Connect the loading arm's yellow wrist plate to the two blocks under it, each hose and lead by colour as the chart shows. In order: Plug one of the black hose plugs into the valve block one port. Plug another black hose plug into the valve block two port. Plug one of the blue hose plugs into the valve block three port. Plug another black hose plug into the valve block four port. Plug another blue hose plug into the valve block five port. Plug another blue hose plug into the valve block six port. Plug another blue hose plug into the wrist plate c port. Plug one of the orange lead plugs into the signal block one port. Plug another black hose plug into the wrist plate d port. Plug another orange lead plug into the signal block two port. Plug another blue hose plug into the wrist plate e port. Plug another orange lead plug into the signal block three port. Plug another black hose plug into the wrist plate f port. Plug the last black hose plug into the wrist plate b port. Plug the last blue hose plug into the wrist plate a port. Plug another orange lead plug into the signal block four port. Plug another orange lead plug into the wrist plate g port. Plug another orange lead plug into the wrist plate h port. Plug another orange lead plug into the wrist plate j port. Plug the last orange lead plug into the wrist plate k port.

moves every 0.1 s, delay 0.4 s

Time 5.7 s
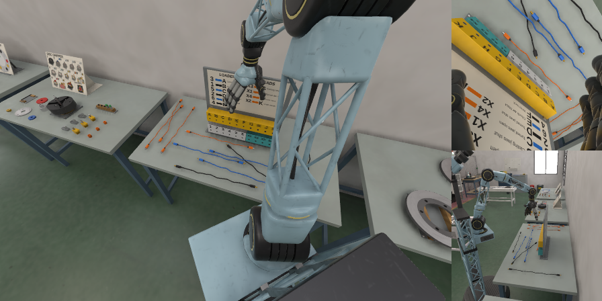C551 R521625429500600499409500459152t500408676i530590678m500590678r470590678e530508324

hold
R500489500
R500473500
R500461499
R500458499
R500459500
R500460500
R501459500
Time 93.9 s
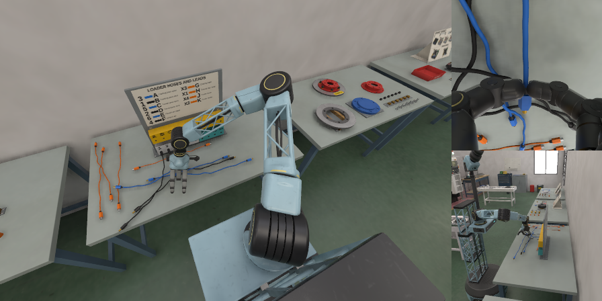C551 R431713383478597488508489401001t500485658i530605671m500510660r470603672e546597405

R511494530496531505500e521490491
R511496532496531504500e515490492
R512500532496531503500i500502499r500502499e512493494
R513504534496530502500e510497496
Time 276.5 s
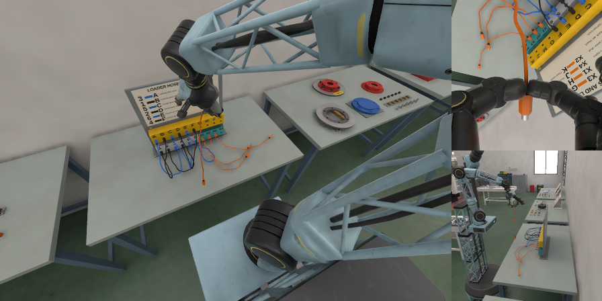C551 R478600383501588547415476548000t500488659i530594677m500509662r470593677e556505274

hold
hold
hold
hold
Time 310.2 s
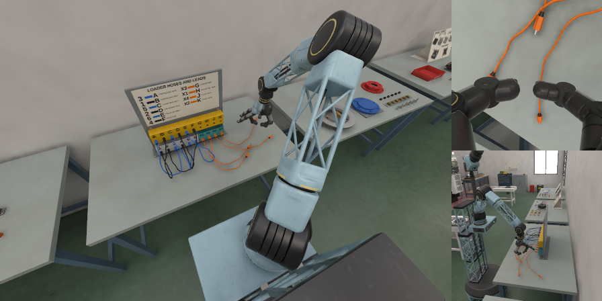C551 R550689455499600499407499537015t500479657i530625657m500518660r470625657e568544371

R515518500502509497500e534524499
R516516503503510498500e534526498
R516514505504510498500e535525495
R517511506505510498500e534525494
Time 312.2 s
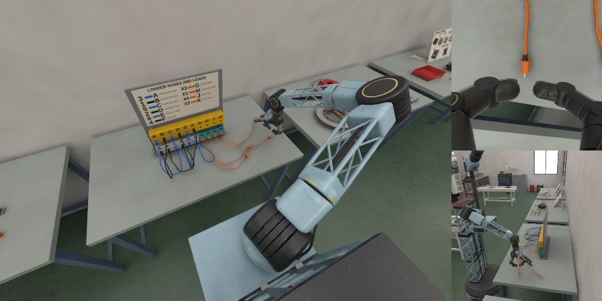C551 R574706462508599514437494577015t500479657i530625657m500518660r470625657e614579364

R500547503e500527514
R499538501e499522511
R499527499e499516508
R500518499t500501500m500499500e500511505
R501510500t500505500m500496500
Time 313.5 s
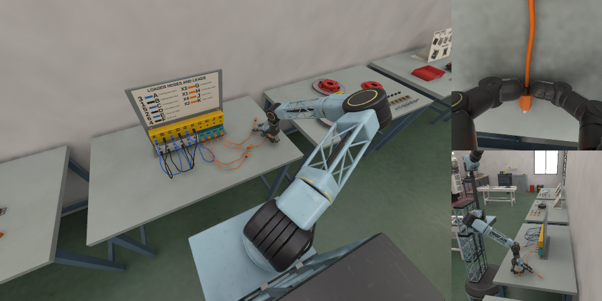C551 R574728463508598515435494576006t500484657i530625657m500514660r470625657e614593371

R500493500t500506498i500497502m500493497
R500490500t500506497i500498502m500492496r500496503
R500485500i500497502m500491496r500495503
R500482500t500507496i500495504m500490495r500495504e501490494
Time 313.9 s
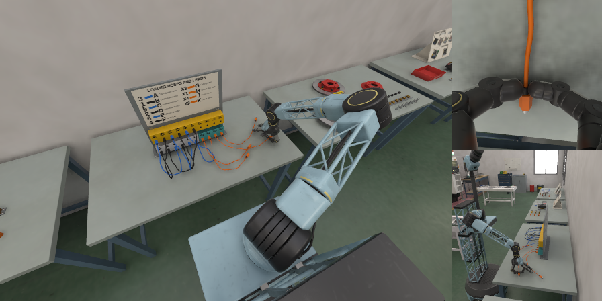C551 R574728463508598515435494576004t500484657i530623659m500512659r470622660e614593371

R500486500i500496503m500490495e501494496
R500495499t500508495i500496503m500489494r500498502
hold
Rt500509495i500497502m500488494r500498501
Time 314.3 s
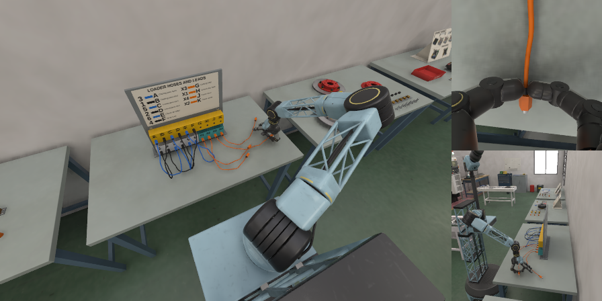C551 R574723463508598516435494576003t500485658i530618662m500510659r470615665e614589369

R499498499i500497502m500487493r500498501
R497487499500499500500
R493473498500498500500t500511494i500497502m500485492r500498501e500484492
R481462493502493500500e499475488
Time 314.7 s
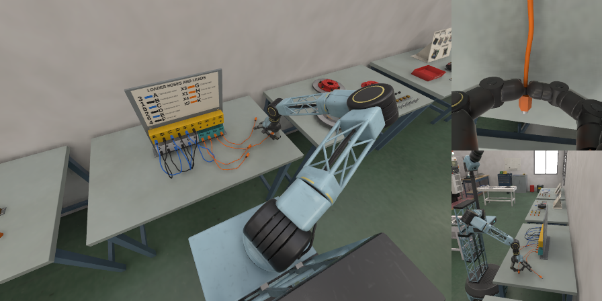C551 R574721463508598515435494576002t500485658i530614665m500510659r470613666e614588369

R468458488504488500500t500511494i500497502m500484491r500498501e497468485
R456458484506484500500t500511493i500497502m500483490r500498501e494465484
R451460482508482500500e494467484
R448463480508480502500t500512493i500497501m500481489r500498501e496471483
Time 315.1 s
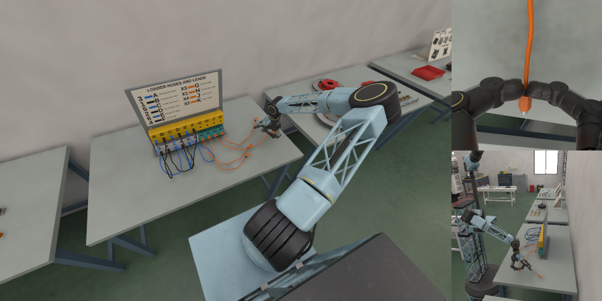C551 R572715463508598516434494575001t500485658i530611667m500510659r470610668e614585367

R446465480508479503500e498476484
R446470479507478504500t500513492i500498501m500480487r500498502e501484485
R443474479506477505500t500513492m500479486e503492489
R441480479505476506500e505501495
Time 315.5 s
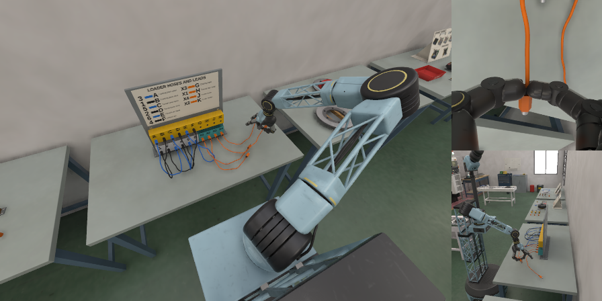C551 R556698457504597526419488558000t500486658i530608669m500510660r470608669e612571361

R439485479503475507500t500514491i500498501m500478485r500497501e507510501
R439490479502476508500e507519508
R439494479500476508500t500515491i500497502m500476484r500498501e506526515
R438498479496476507500e502536525
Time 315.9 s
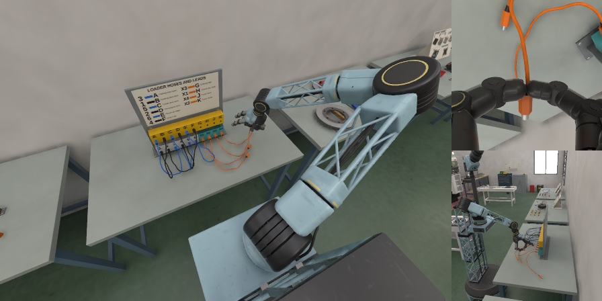C551 R533685449490593535406480528000t500487658i530606670m500509660r470606670e611562355

R437500481491475506500t500516490i500498501m500475482r500498501e495546536
R437504484486475503500e484552547
R438509487483476501500t500517489i500498501m500473481r500497501e468552555
R442518495482480499500e455550557
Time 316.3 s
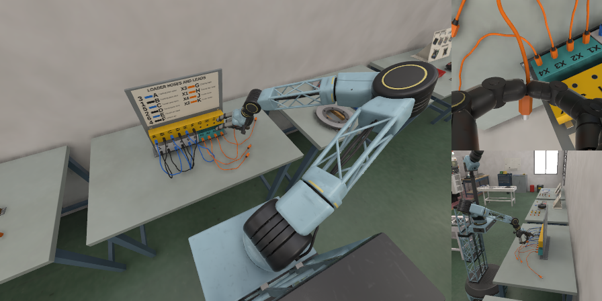C551 R507680440470590531405471494000t500487658i530604672m500510660r470603672e612568358

R448525504484484498500t500518488i500498501m500472479r500498501e448546553
R461525512490490498500e456535539
R475519518495496499500t500519487i500497501m500471478r500498501e467523525
R488510514e483511512
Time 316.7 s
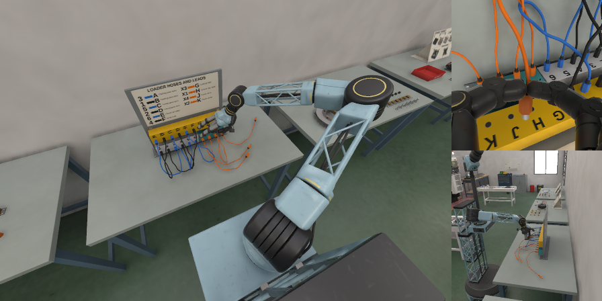C551 R481681432460592503413463467000t500488658i530602673m500510661r470601673e605586376

Ri500498501m500469477r500498501e494503504
hold
Rt500520486i500498501m500468475r500497502
hold
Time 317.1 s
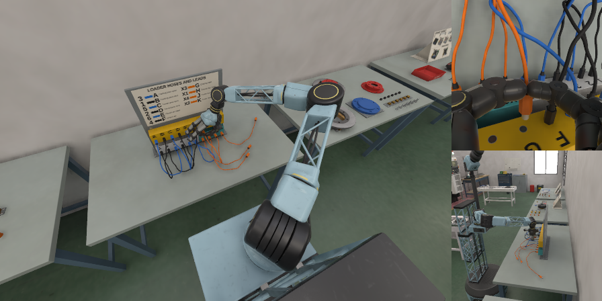C551 R464691437464591481418459460000t500488658i530599674m500510661r470599674e586602394

R500499505500498502500
R499498510499495504500t500521485i500498501r500498501
R500499511499495504500
R498500508
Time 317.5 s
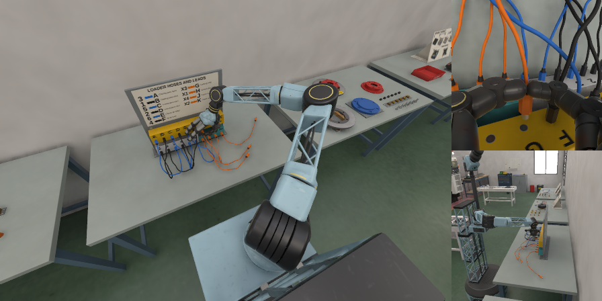C551 R463692437463591482418459460000t500488658i530597675m500510661r470597675e586602394

R497500505500500501500
R497500505
R498498504505503500500
R498494501511505500500e508482492
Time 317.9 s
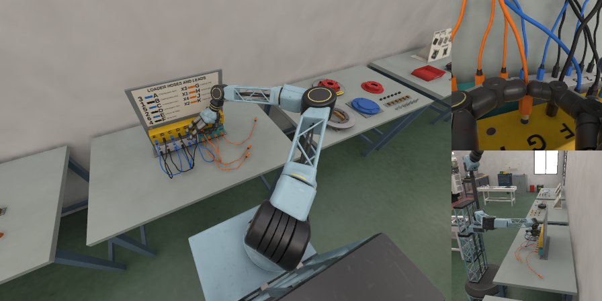C551 R463691440461589479422455456000t500488658i530595676m500510661r470595676e586607394

R498491499514506500500e510474489
R497491499515506500500e507468488
R498491500516506500500e504465488
R498493501516505500500t500522484m500467474
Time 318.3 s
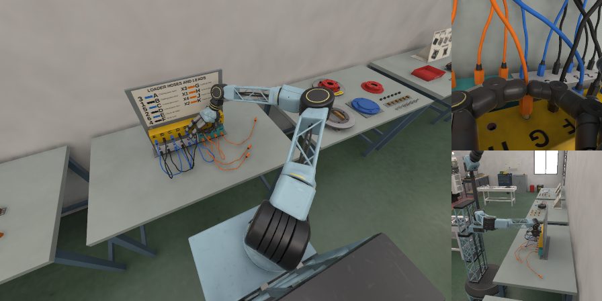C551 R462692442460590481422456456000t500488658i530595676m500510661r470595676e585606395

R499495502507502499500
R500497504497498496500
R499498507494497496500
R498498508
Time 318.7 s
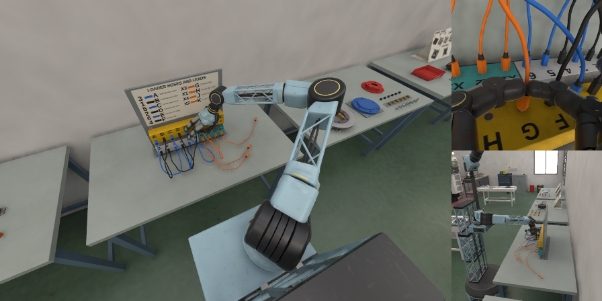C551 R461689442460592503417466455000t500487660i530595676m500509661r470595676e588594391

R496498509
R495498512
R495497510
R496496508
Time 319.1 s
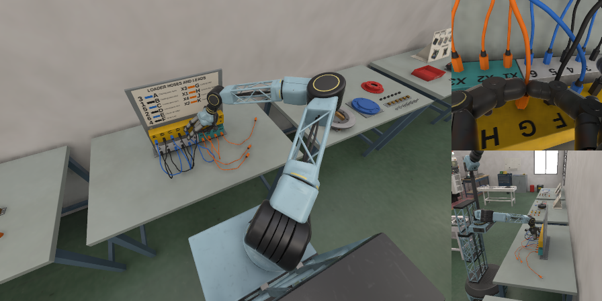C551 R461689442464593503416470454000t500487660i530595676m500509661r470595676e585591391

R497497506
R499499504
R500499503
hold
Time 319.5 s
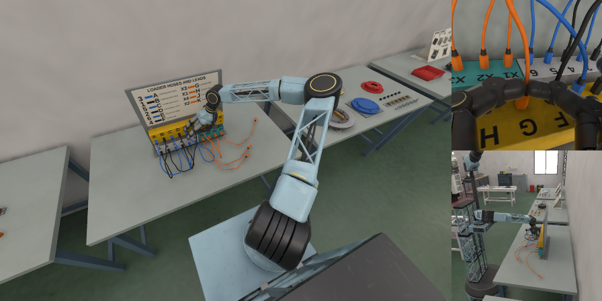C551 R460689444465594502416470455000t500487660i530595676m500509661r470595676e583591393

hold
R500499502500500500500i500501500m500469475r500501499
R501499502t500513489i500511494m500480485r500512494
R501498501t500500496i500520489m500499495r500517491
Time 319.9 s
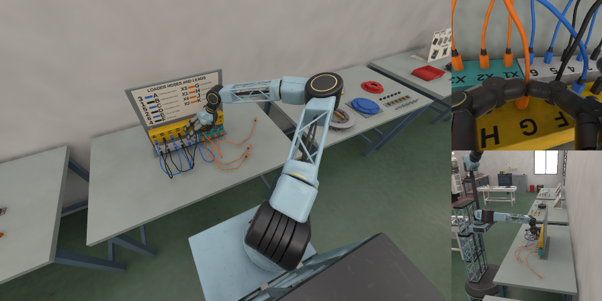C551 R461689443464593503416470454000t500487660i530595676m500509661r470595676e584591392

R501498500t500493499i500518489m500508499r500522486
Rt500493499i500516489m500509499r500518488
R501496498t500493499i500513490m500509501r500514489
R504491495t500497499i500510492m500504500
R510484492500501500500m500501500e511492491
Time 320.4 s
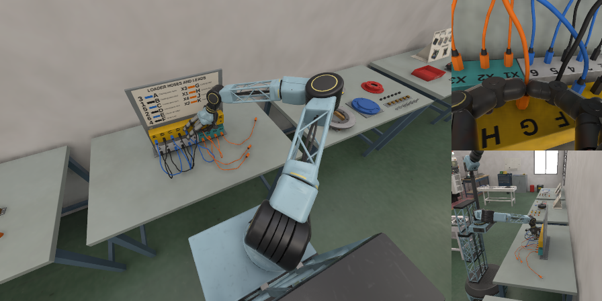C551 R461689443464593503416469454001t500485659i530609669m500510660r470607670e584591391

R524482486500505499500t500501500e521482481
R540484482501510498500e528471471
R553490485501517496500e528463465
R559496491500522495500e525461463
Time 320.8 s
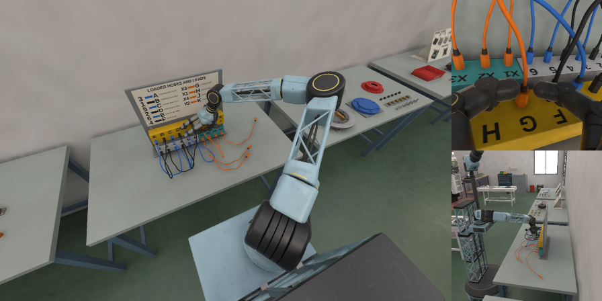C551 R462687442464593503416470454016t500479658i530623658m500518660r470623658e585589390

R561501497500526494500e517462465
R561502501499527494500
R560505503499528493500
R559510505498529493500e497472480
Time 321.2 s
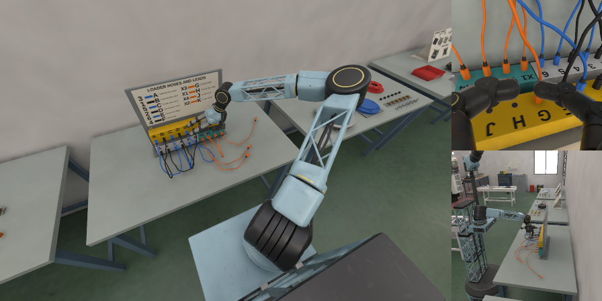C551 R477681437468594510410473467015t500480658i530625657m500518660r470624657e595578380

R556519504497529493500e496483489
R554528504497528494500e495493498
R547537505497525494500e494502507
R538542504497522495500e494511514
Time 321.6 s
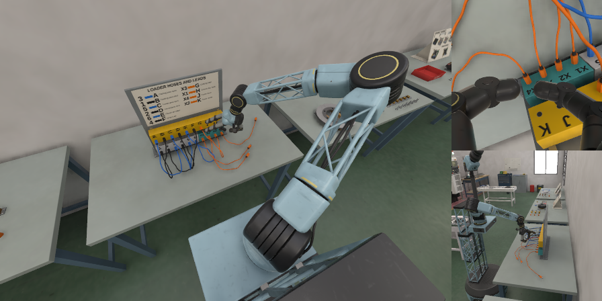C551 R503682437482596519402480505015t500480658i530625657m500518660r470624657e600563366

R527540503498516496500e496515516
R519532502499510497500e497514514
R510518500499505498500
R502507499
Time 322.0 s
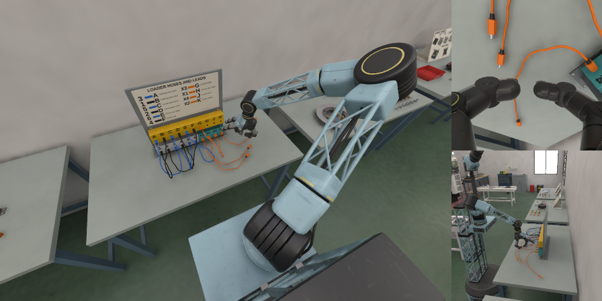C551 R526693438497598519411489544015t500480658i530625657m500518660r470624657e599559364

hold
hold
R499520501501498500500
R499539502501496500500e500525517
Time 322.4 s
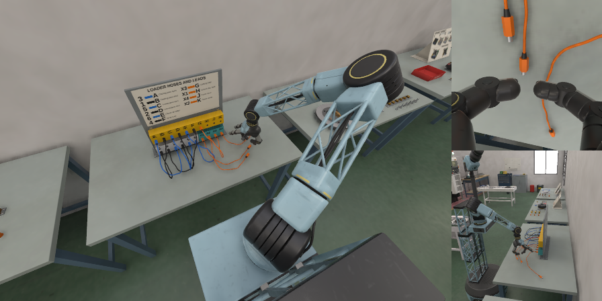C551 R535706439504599516420494559015t500480658i530625657m500518660r470624657e599565369

R500546502e500531520
R500538501e500527516
R500527499e499519511
R499519499t500502500m500499500e499513508
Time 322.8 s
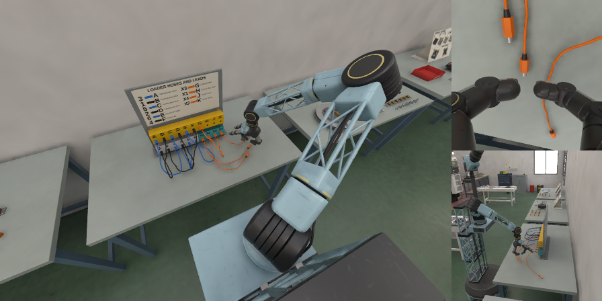C551 R534709439504598517419494558015t500480658i530625657m500518660r470624657e598566371

R500510500t500505500m500495500e499507504
R500506499e500504502
Rt500504500m500495500e500502501
Rt500504500m500495500
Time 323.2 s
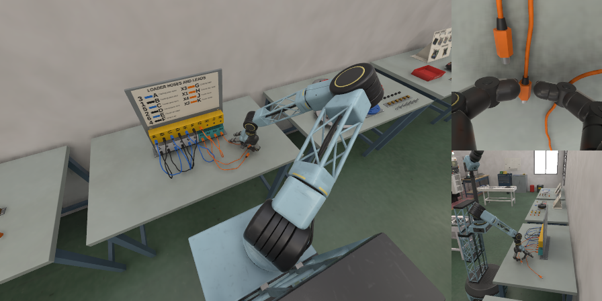C551 R534725439504599517418494556015t500480658i530625657m500518660r470624657e598577377

Rt500501500m500495500
Rt500506496i500496503m500489494r500497503
Rt500514491i500493506m500477485r500493506
R500499500t500521486i500493506m500469477r500493506
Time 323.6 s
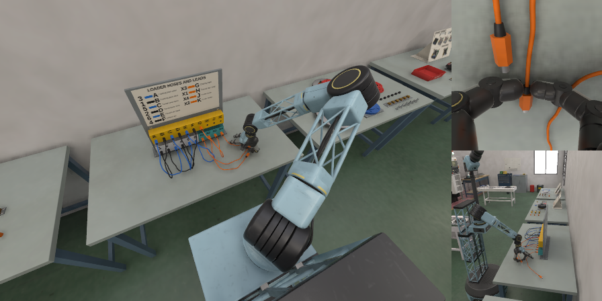C551 R534728439504598517418494556006t500485658i530625656m500514660r470624657e598579378

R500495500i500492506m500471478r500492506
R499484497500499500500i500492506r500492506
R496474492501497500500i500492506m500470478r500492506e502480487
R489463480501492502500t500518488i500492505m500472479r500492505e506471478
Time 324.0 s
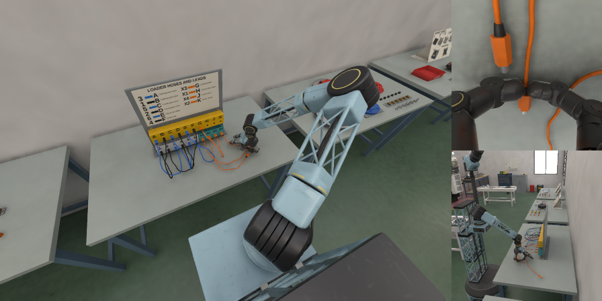C551 R534728439504598517418493556000t500487657i530622659m500510659r470620661e598579378

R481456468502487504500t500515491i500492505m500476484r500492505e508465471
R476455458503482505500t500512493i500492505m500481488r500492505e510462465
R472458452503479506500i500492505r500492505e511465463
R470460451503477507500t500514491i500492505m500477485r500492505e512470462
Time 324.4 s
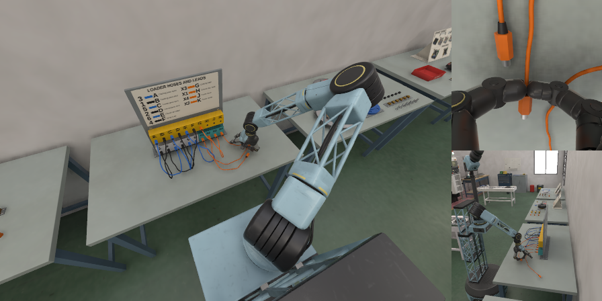C551 R534722438503598518417493555000t500488657i530615665m500510659r470612667e598574375

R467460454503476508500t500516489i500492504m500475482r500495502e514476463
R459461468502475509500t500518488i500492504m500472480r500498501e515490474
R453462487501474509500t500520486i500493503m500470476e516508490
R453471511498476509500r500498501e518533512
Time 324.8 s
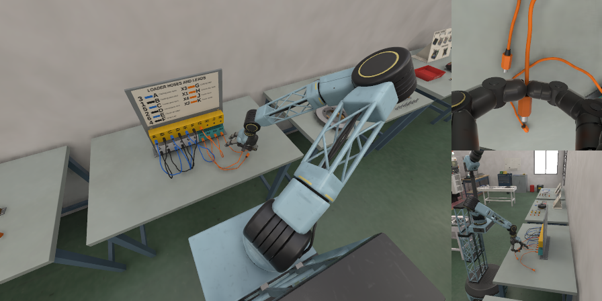C551 R522702420491597522406484529000t500488658i530605671m500509660r470602674e603556358

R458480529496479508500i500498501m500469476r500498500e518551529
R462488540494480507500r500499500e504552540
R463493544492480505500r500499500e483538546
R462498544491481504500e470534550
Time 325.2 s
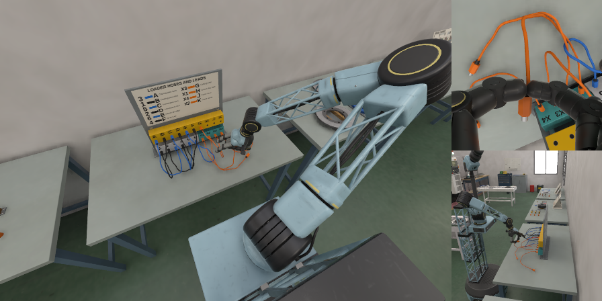C551 R505686409473595518404474494000t500488658i530596675m500510660r470599675e608557353

R461511542490483502500e463544555
R464524539490486500500e460551554
R471525533494492499500e464540541
R480519526
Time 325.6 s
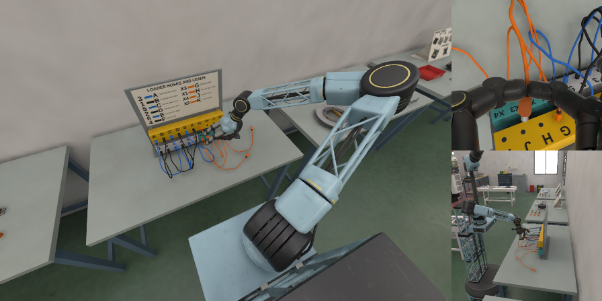C551 R491681422463593502410465472000t500488658i530595676m500509660r470596676e606571366

R492509515
R498503506501501500500
Rt500519487m500471478r500498501
Rt500516490i500496502m500475483r500495502
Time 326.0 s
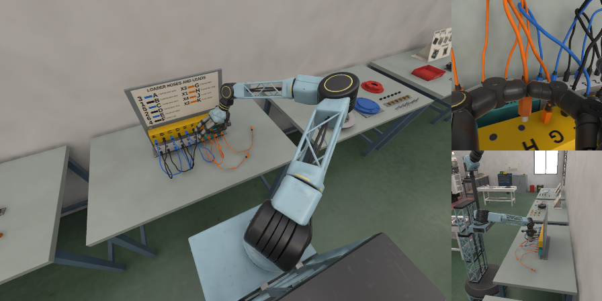C551 R476689439464591481418459459000t500488658i530595676m500509660r470596676e589591389

Rt500513492i500493503m500480487r500492503
R501500501500500501500t500510494i500495502m500484490r500495502
R500501502498498505500i500499500r500499500
R500501504496498508500i500503499r500503499
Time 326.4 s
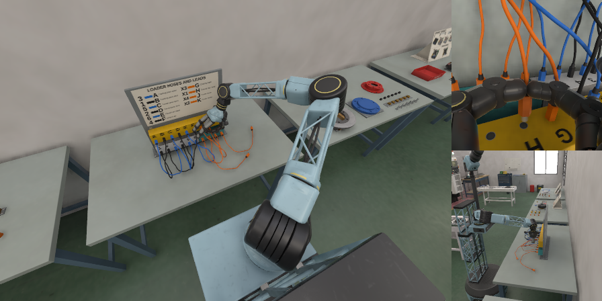C551 R474691442464591482418459460000t500488658i530595676m500509660r470596676e588592390

R500502505497498507500t500511493i500504498m500483489r500504498
R499501505498499504500m500482489
R497500505t500510494i500502499m500484490
R497500505r500501500
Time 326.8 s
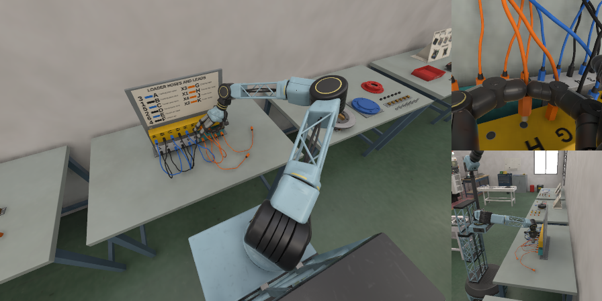C551 R474691443460589480420455459000t500488658i530590678m500510660r470590678e590597390

R498500505i500501500r500501500
R498499505502501500500
R498496502508503499500
R498493500514505498500t500511493i500501500m500483489e506470488
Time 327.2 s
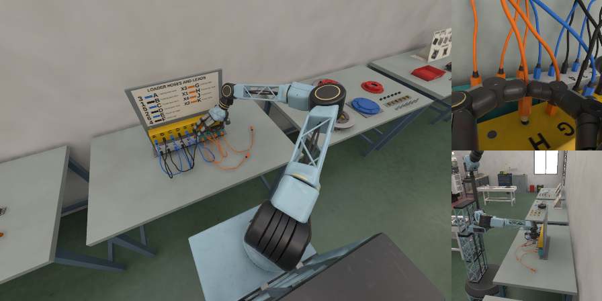C551 R473691445456587477423450459000t500488658i530593677m500510660r470593677e591600391

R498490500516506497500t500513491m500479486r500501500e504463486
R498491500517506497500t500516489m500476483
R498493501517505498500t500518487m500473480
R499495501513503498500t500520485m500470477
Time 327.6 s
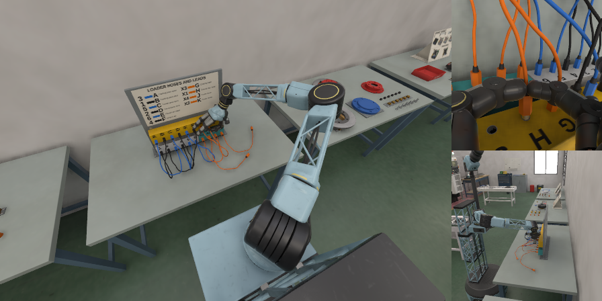C551 R472691446456588481422452459000t500488659i530594676m500510661r470594676e590598390

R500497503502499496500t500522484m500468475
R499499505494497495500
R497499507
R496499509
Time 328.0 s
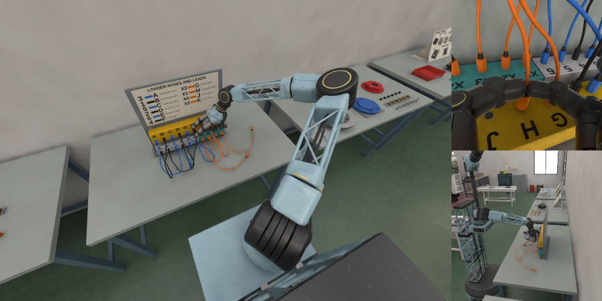C551 R472689446460591508417467455000t500487659i530595676m500510661r470595676e589579384

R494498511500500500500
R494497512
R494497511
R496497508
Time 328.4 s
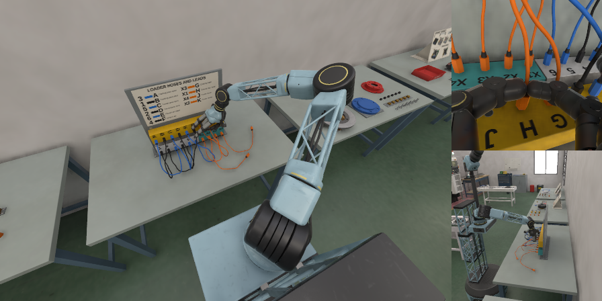C551 R472689447464593503416469455000t500488659i530595676m500510661r470595676e586581387

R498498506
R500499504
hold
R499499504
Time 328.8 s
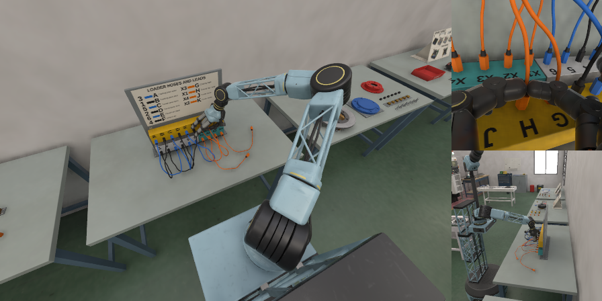C551 R471689448465594502416469455000t500487659i530595676m500510661r470595676e585582388

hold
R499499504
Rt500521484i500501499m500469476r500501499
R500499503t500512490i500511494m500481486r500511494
